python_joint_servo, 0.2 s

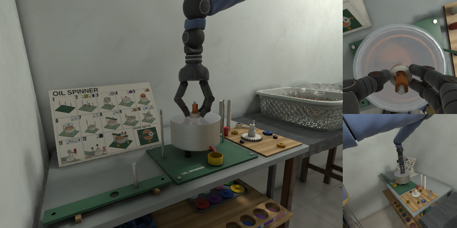R joints 107 25 -119 101 -66 11 -63, 768 -94 170, 0 0 -100, -67 -74 0, 32, tips 0 -28 176, 15 25 177, -15 27 178. Torso joints 738. Base. Camera 348 505 353, 65 -72 -25, -75 -66 -4
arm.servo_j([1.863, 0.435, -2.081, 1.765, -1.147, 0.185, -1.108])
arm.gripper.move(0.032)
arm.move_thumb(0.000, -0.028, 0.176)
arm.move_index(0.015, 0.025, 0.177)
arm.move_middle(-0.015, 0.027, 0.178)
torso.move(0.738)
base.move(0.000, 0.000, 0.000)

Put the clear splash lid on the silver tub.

arm.servo_j([1.864, 0.435, -2.080, 1.767, -1.149, 0.186, -1.106])
arm.gripper.move(0.017)
arm.move_thumb(0.000, -0.024, 0.175)
arm.move_index(0.015, 0.022, 0.176)
arm.move_middle(-0.015, 0.023, 0.177)
